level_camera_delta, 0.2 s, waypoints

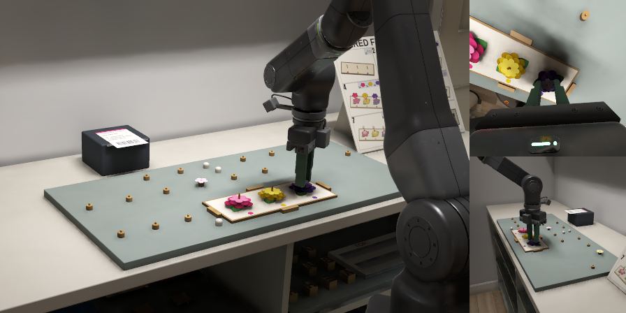R 172 546 1407, 0 100 0, 42 0 91, 25. Base. Camera 597, 2 34 94, 100 -5 0

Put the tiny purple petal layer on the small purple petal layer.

R500500500500501500509 B500500500
